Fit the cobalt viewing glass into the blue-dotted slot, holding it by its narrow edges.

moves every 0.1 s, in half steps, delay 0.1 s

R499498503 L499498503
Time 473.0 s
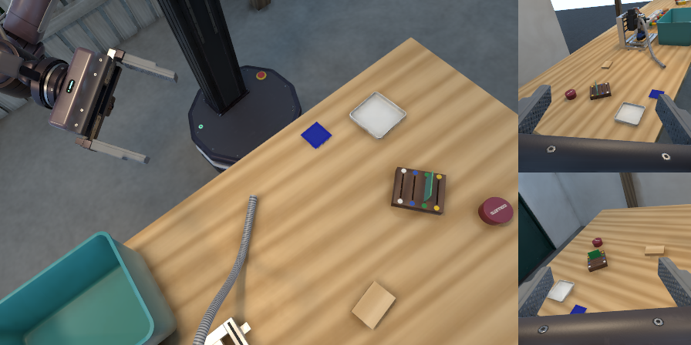C565 R454592313592527472466524409110e353617380 L574589414470521407410528535110e545595536

R508506510501502504500
R525518520502508512500
R525518520502508512500e506494487
R511508511e519514488
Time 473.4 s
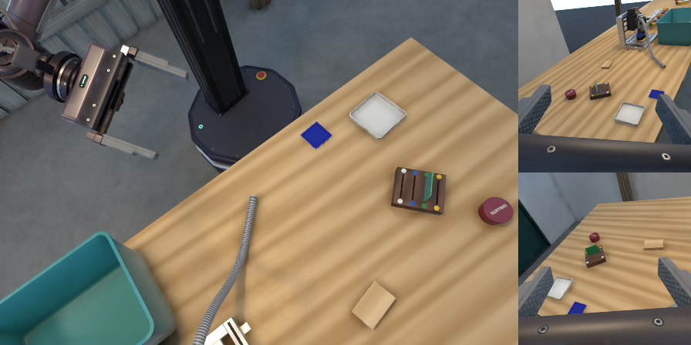C565 R458595316590532469461523411110e353616379 L574588414470521407410528535110e545595536

Re530526488
R498500501e535528486
Re538528487 L496498501
R511508511501502504460
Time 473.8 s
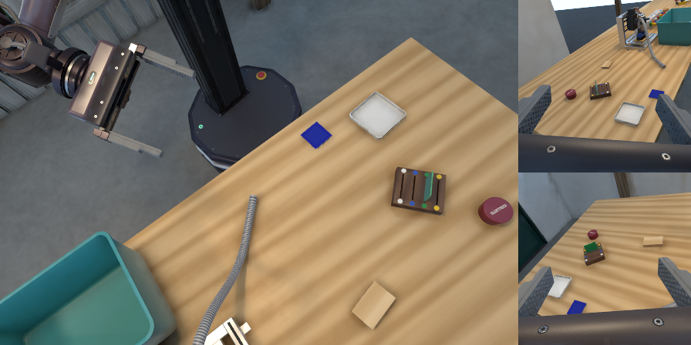C565 R459595316589533469460523411110e358621377 L574589414470521407410528535110e545595536

R539532534505508513500
R562554553506512521500
R568564559507514523500
R562564555506514521500e504458455
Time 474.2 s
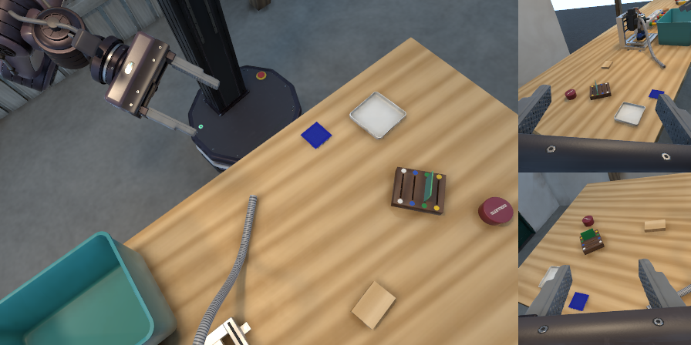C565 R469604324582544465452522415070e360621374 L574588414470521407410528535110e545595536

R551560549505512519500e512454448
R544554541505510517500e522450440
R539554539505512517500e542466438
R538558537505512517500e573498446
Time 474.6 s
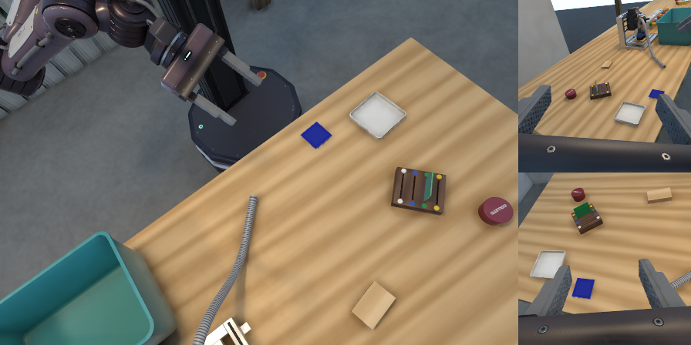C565 R480617334571557460441517421070e363611363 L574589414470521407410528535110e545595536

R540556536505510517500e599526457
R537552535505510517500e605532466
R532546533503508514500e585506469
R529544530502506512500e564466460
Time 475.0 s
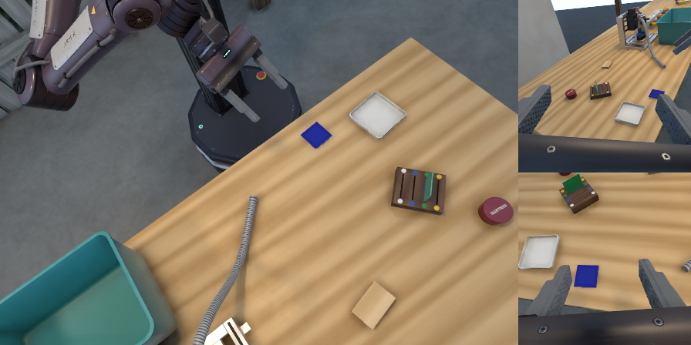C565 R489629341560567456433512427070e381614353 L574589414470521407410528535110e545595536

R527544526505508513500e562438450
R529552525506510515500e574428452
R532560526504510516500e586432462
R533562524504510516500e591444475
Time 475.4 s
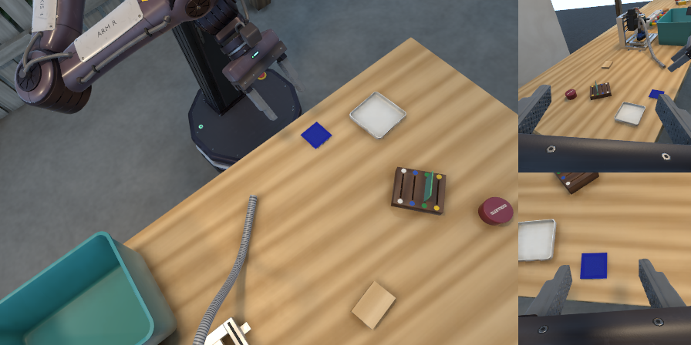C565 R498642347548574454427506432070e401599342 L574589414470521407410528535110e545595536

R531566518503508514500e582460490
R528566512502506512500e568478499
R521556505503506507500e548486501
R512540498501502504500e524488501
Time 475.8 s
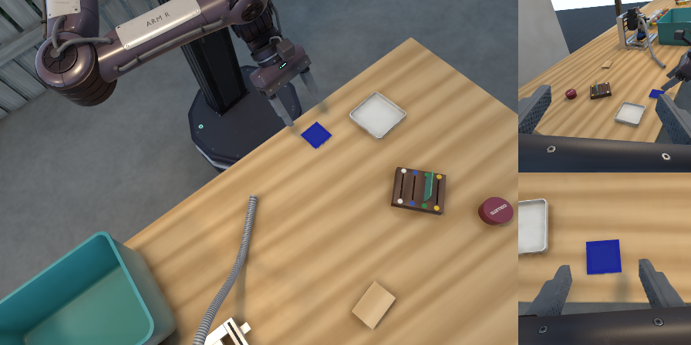C565 R504655350539579453423500436070e414594341 L574589415470521407410528535110e545595536

R503518497501500502500
hold
hold
hold
hold
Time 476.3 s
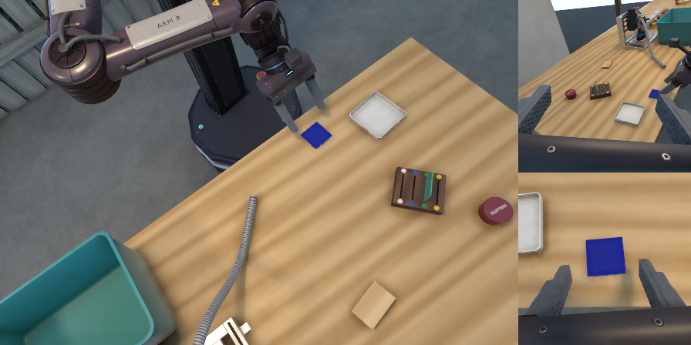C565 R505658349538580453422500437070e417592341 L574589415470521407410528535110e545595536

hold
hold
R496498501
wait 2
R497500499500500500493
R502508495
R505518490
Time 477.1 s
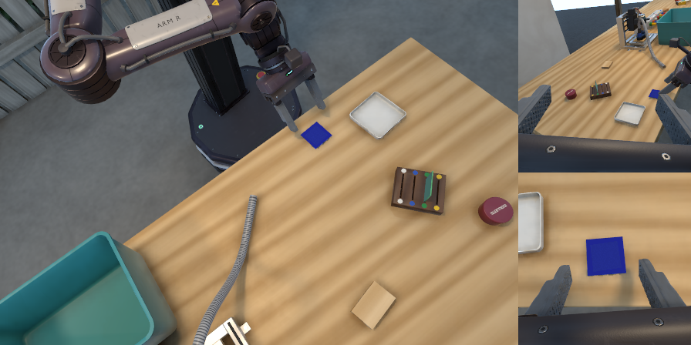C565 R506659349538580453422499437070e417592341 L574589415470521407410528535110e545595536

R508526486499500498500
R508530486499500498493
R505526490499500498493
R502518493
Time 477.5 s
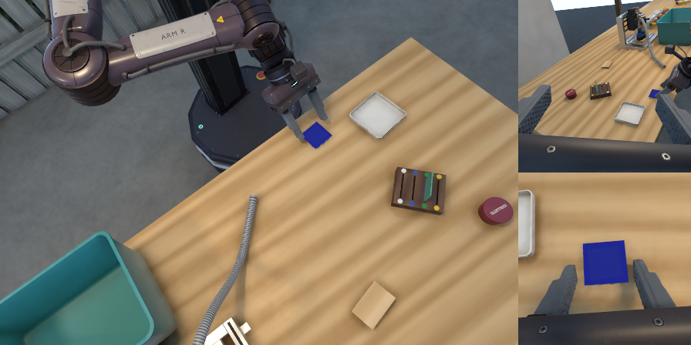C565 R508665346538579452422500437056e416595341 L574589414470521407410528535110e545595536

R500510496
R499504498
hold
R498500501
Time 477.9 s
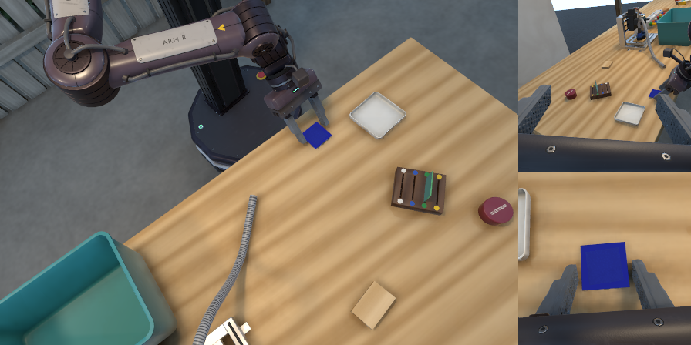C565 R508667345538579452422500437056e416595341 L574589415470521407410528535110e545595536

R498500501502500499493
hold
R496498501500500500500
hold
R498498501
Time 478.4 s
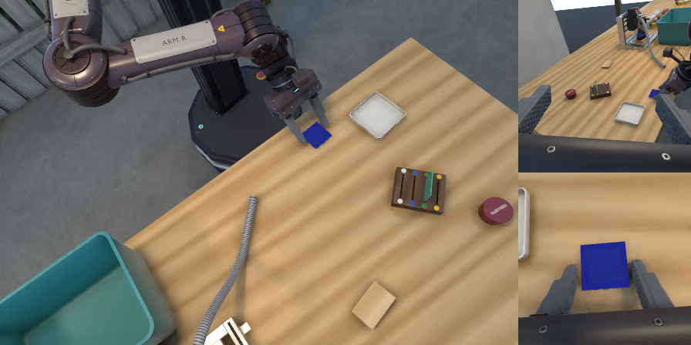C565 R508667345538579453422500437051e416595341 L574589415470521407410528535110e545595536

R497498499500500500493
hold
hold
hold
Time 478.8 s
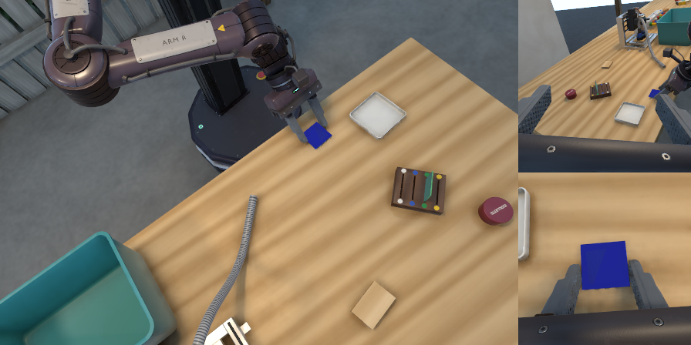C565 R508667345538579453422500437049e416595341 L574589415470521407410528535110e545595536

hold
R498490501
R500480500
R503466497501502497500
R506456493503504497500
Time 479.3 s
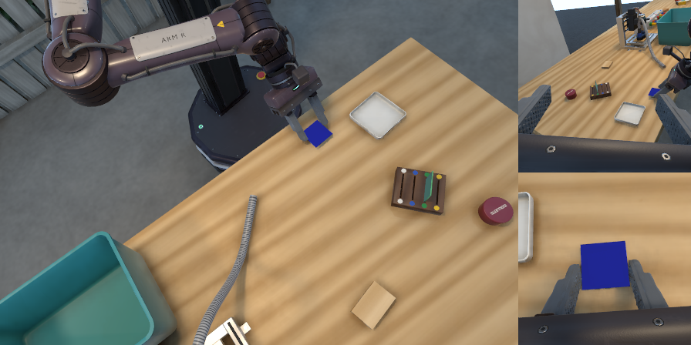C565 R508664345539579453422500437049e416595341 L574589415470521407410528535110e545595536

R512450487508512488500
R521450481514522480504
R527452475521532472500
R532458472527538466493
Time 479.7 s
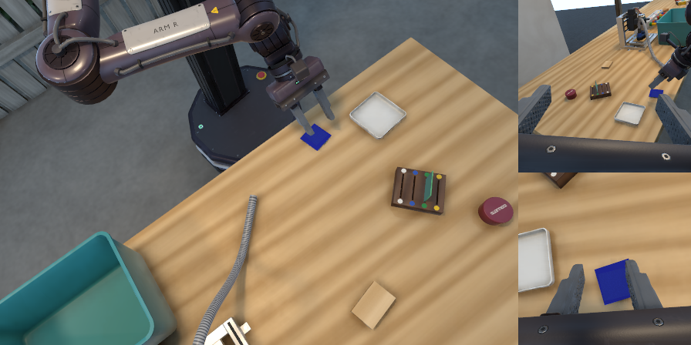C565 R512654342542579454416514448043e416592340 L574589415470521407410528535110e545595536

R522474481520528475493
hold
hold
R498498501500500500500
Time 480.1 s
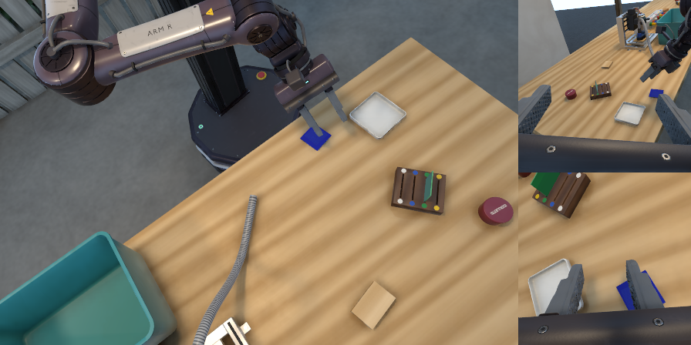C565 R516649338545578456412531464042e415593340 L574589414470521407410528535110e545595536

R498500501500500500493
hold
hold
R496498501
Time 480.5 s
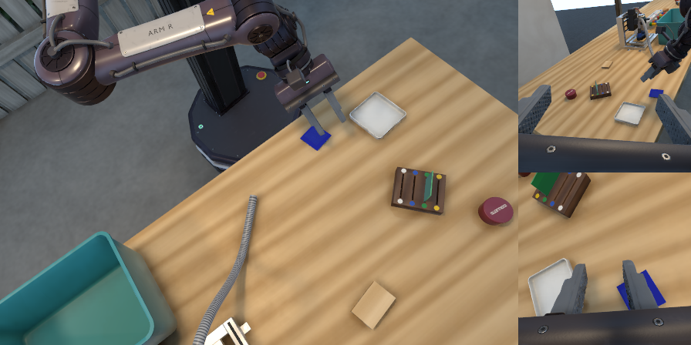C565 R517650338545578456412531464034e415593340 L574589415470521407410528535110e545595536

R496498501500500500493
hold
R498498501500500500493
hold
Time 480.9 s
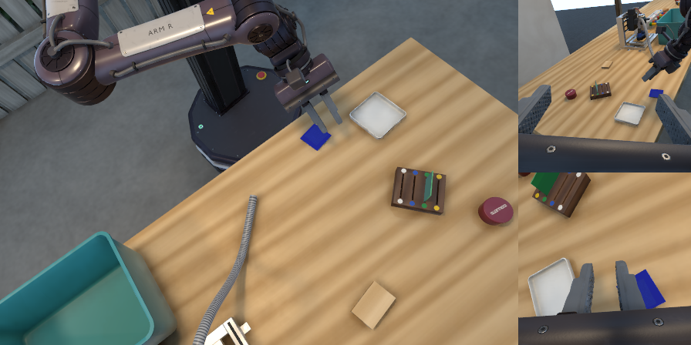C565 R516650338545578456412531464017e415593340 L574589415470521407410528535110e545595536

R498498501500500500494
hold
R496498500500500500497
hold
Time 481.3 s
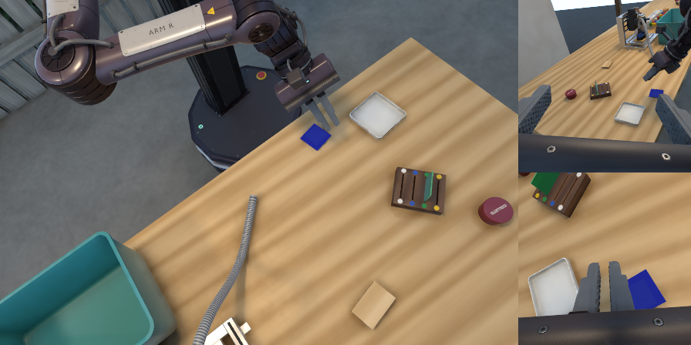C565 R517650338545578456412531464003e415593340 L574589415470521407410528535110e545595536

R496500501499500498495
R490502506497494503500
R478506515491484510540
R466510522487472516540
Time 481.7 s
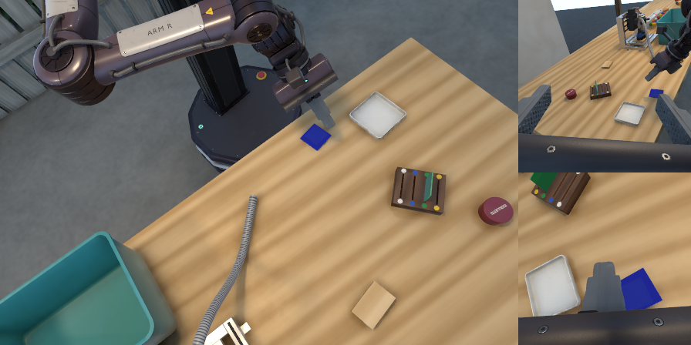C565 R515650339545578456413529461000e415593340 L574589415470521407410528535110e545595536

R456516530482464520540
R456520530480462521540
R463522525482466520540
R474524516487474516540
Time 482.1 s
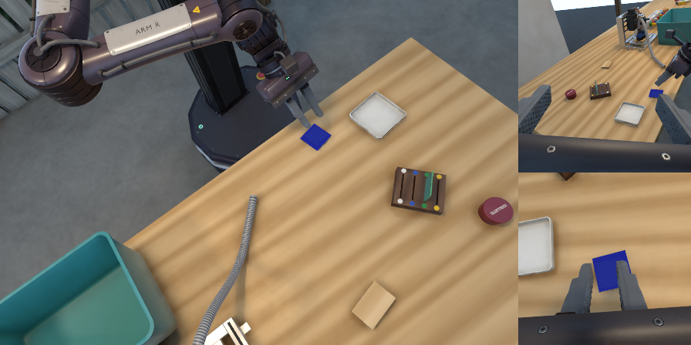C565 R507654345545579458423509436032e410592340 L574589415470521407410528535110e545595536

R485524510491482510531
R491518504496490506500
hold
hold
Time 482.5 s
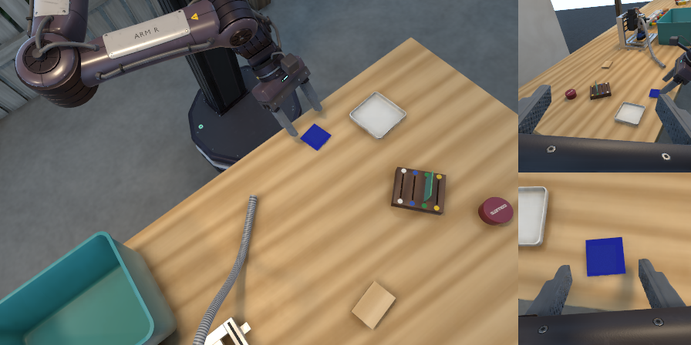C565 R504659347544580458431500427070e408592340 L574589415470521407410528535110e545595536

R499498498500500500493
R504506494
R507518491499500498500
R509528490
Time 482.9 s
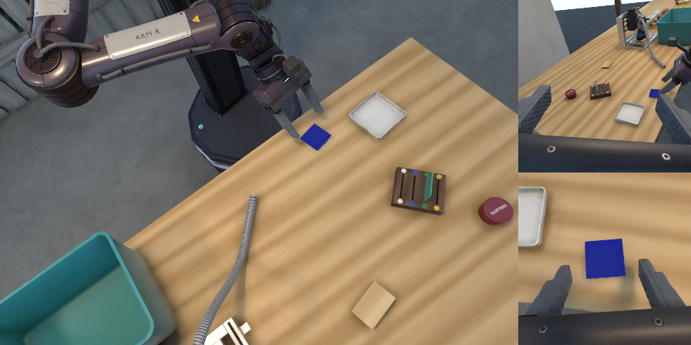C565 R505660346544580458431500427067e408592340 L574589415470521407410528535110e545595536

R509530490499502498494
R508524493
R505516496
R501510497
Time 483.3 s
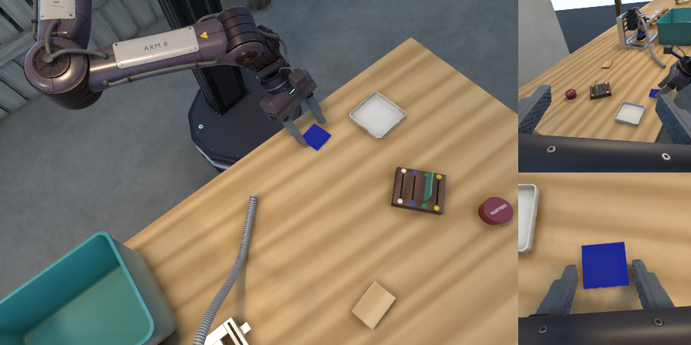C565 R508666344544579458431500428057e409595341 L574589415470521407410528535110e545595536

R499506498
hold
hold
R498498501500498500493
hold
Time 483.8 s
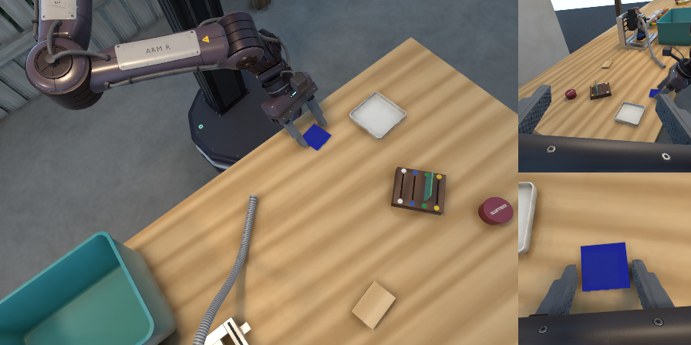C565 R508667344544579458431500428057e408595341 L574589415470521407410528535110e545595536

R496498500500500500500
hold
R498498501
R498498501500500500493
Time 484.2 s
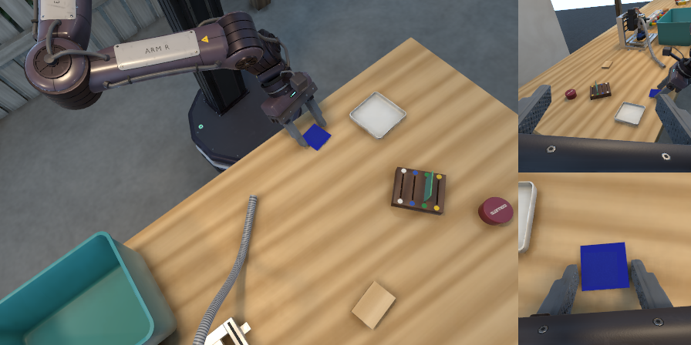C565 R508667344544579458431500428050e408595341 L574589415470521407410528535110e545595536

hold
hold
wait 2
R498490501
R500480500
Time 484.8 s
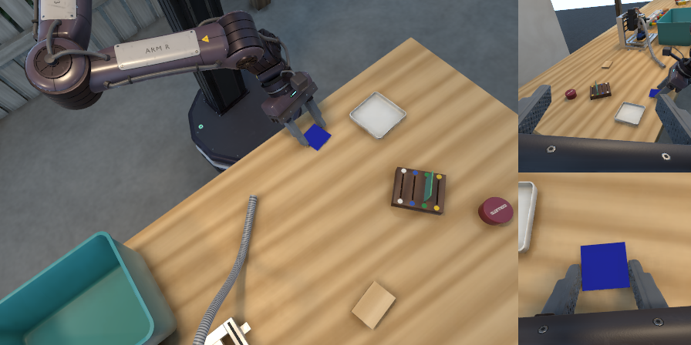C565 R508667344544579458431500428049e408595341 L574589415470521407410528535110e545595536

R501468497502502499500
R506456493503506497500
R514450486508514488500
R522448481518524480500
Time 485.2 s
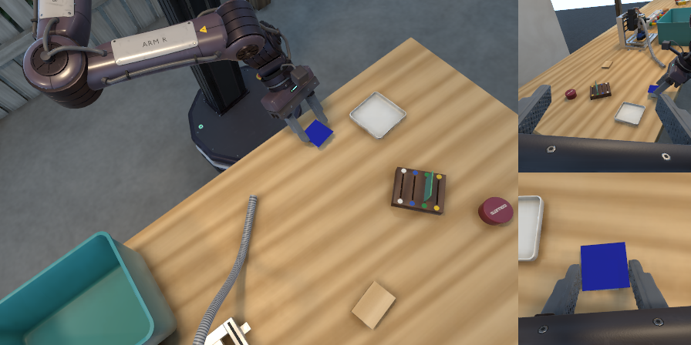C565 R509660343544579458430501429049e409593340 L574589415470521407410528535110e545595536

R527452476525534475500
R530460473531540469500e503496501
R535468474534544465500
R534470472536546465500
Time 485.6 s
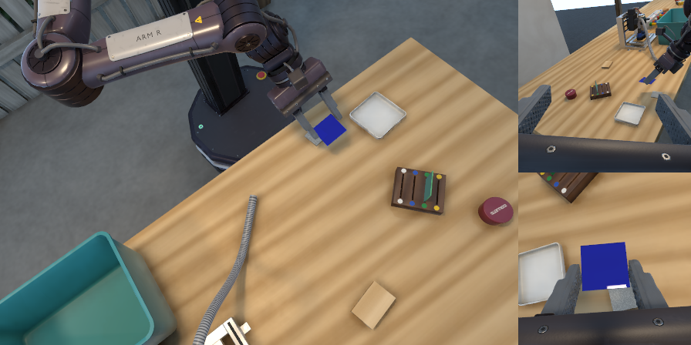C565 R516650337550577461416531455049e409593340 L574589415470521407410528535110e545595536

R533478474536544467500
R532480472539544468500
R533484474541544467500
R533486474541544467500
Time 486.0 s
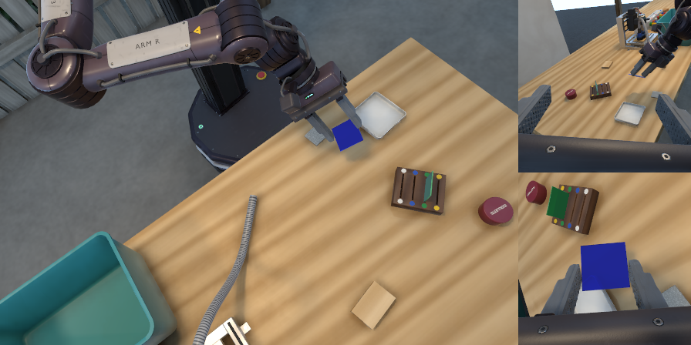C565 R523646332555575464418557492049e410595341 L574589415470521407410528535110e545595536

R531488475541544469500
R530488473543544468500
R533492474546542469500
R533494474547542471500
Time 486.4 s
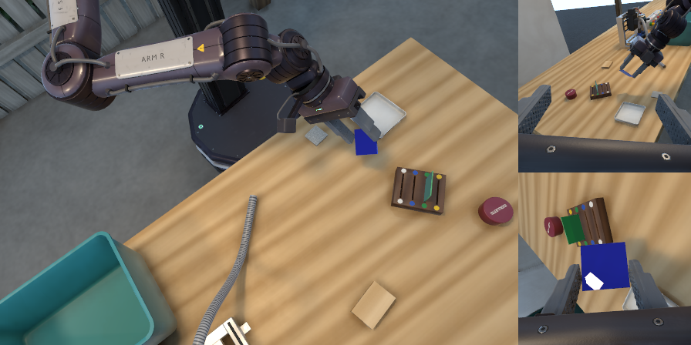C565 R531643326562572468439570538049e412600342 L574589415470521407410528535110e544595536

R533496474547542471500
R532498472547542471500
R530500473547540473500
R532500472549538472500
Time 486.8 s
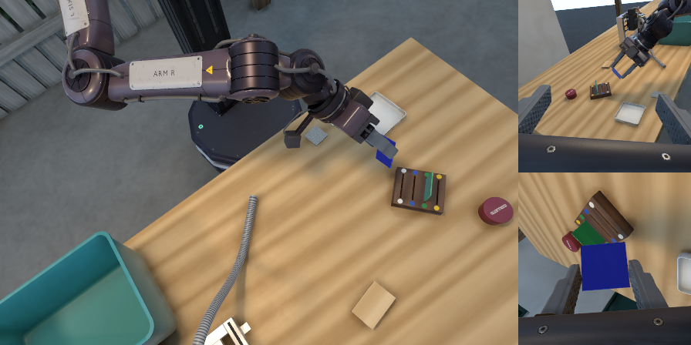C565 R539643320568568473473558577049e416606345 L574589415470521407410528535110e544595536

R533504474550538474500e532518515
R533508474549538477500
R530510473545534478500
R527516476540528482500
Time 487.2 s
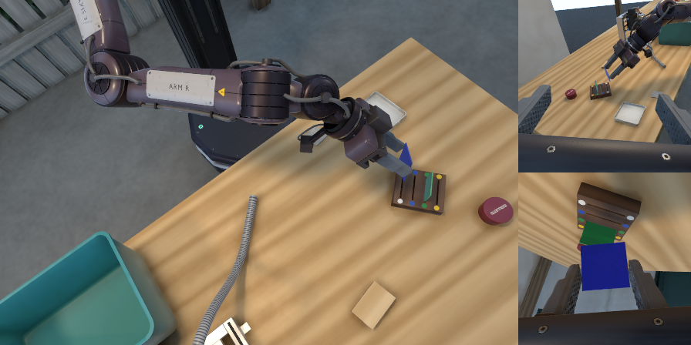C565 R547644314573564477508526596049e423611349 L574589414470521407410528535110e544595536

R521520481531520486500
R516522487520514490500
R510522492
R502516495502502499500
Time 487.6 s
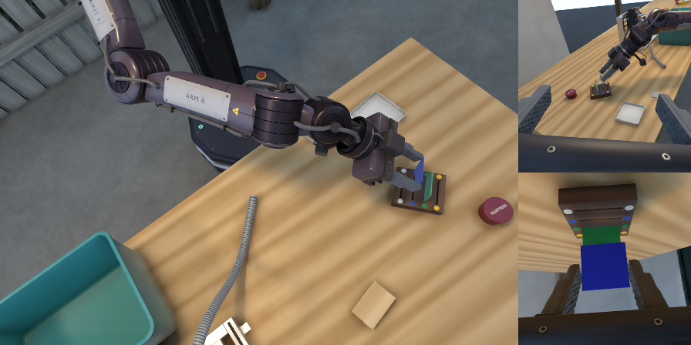C565 R553649310577561480525500597049e429613352 L574589414470521407410528535110e544595536

R497508499
hold
hold
hold
R497504499
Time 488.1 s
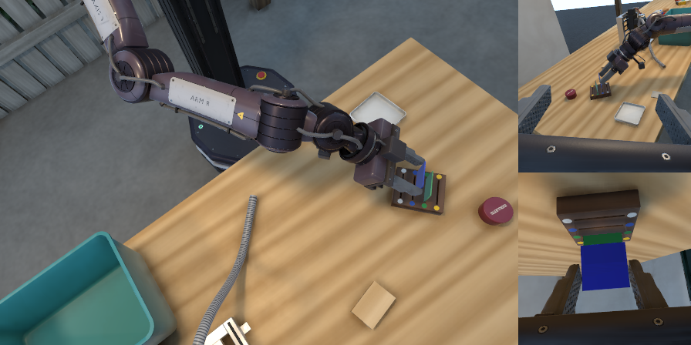C565 R553651309576561480526499597049e430614353 L574589415470521407410528535110e544595536

R497510499
R498514501
R496514501
R496512501
